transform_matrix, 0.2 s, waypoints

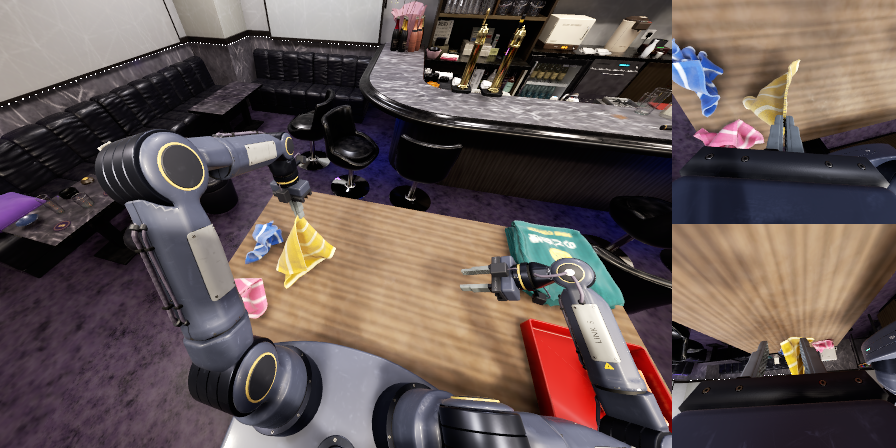R 436 -280 209, 12 70 -71, -99 17 0, 44. L 490 252 298, -9 -18 -98, -23 -95 19, 3. Base. Camera 48 18 823, 63 16 -76, 25 -97 0
right matrix: -0.119 -0.986 0.119 0.436 -0.697 0.169 0.697 -0.280 -0.707 0.000 -0.707 0.209; gripper: 0.044
left matrix: 0.969 -0.233 -0.085 0.490 -0.245 -0.953 -0.176 0.252 -0.040 0.191 -0.981 0.298; gripper: 0.003
base: 0.000 0.000 0.000

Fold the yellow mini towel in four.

right matrix: -0.121 -0.985 0.121 0.436 -0.697 0.171 0.697 -0.280 -0.707 0.000 -0.707 0.209
left matrix: 0.979 -0.193 -0.065 0.483 -0.200 -0.971 -0.131 0.238 -0.038 0.141 -0.989 0.331; gripper: 0.005
